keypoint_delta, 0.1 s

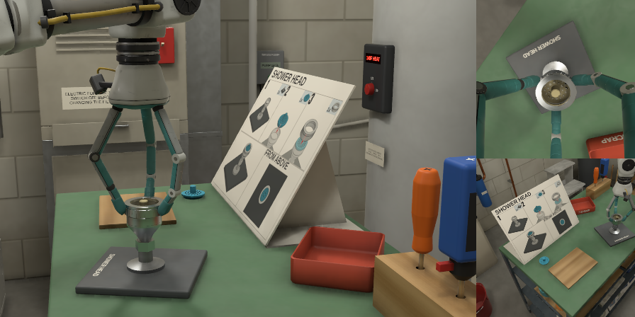R -137 263 882, 0 100 0, 89 0 45, 52, tips 0 -32 199, 28 16 199, -28 17 199. Camera 1212, 0 22 98, 100 0 0

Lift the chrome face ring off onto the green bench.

R500496500515501502483501499t500519495i475486492m525485492
